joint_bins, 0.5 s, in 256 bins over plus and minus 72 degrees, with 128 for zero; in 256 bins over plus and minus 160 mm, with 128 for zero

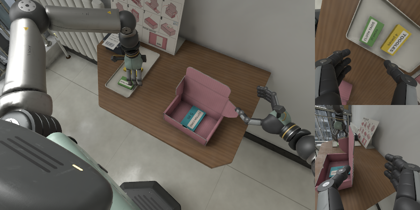R joints 63 51 -75 89 -23 31 134, 645 -80 214, 26 93 -26, 95 -19 25, 84, tips 0 -52 145, 23 50 147, 0 50 147, -23 50 147. L joints 109 57 -127 98 -68 8 -13, 511 394 92, -1 -1 -100, 79 62 -1, 81, tips 0 50 145, 23 -49 146, 0 -49 147, -23 -49 146. Torso joints 740. Base. Camera 171 -116 913, 31 35 -88, 68 -73 -6

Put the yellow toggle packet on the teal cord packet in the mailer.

128 128 128 128 128 128 128 171 128 128 128 128 128 128 128 128 128 128 128 128 121 128 130 99 128 135 63 163 128 128 128 128 128 128 128 128 128 128 128 128 128 128 128 128
